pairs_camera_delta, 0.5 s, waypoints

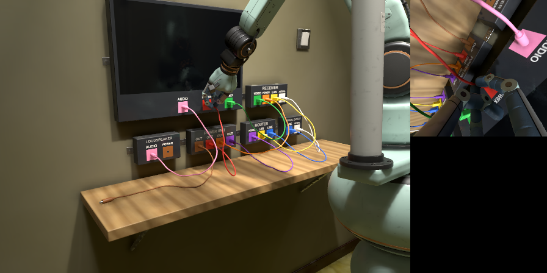R 28 -109 1084, -31 69 65, -46 -71 53, 14, tips 0 28 102, 8 -2 141, -8 -3 140. Base. Camera 1171, -1 -98 -22

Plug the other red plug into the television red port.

position x=-6 y=-2 z=+10 rotation rx=+1.6 ry=-0.3 rz=+1.3 grip=+1 thumb thumb_x=+0 thumb_y=+0 thumb_z=+0 index index_x=-18 index_y=-1 index_z=-11 middle middle_x=+16 middle_y=+1 middle_z=-9 | base forward=+0 left=+0 turn_left=+0.0
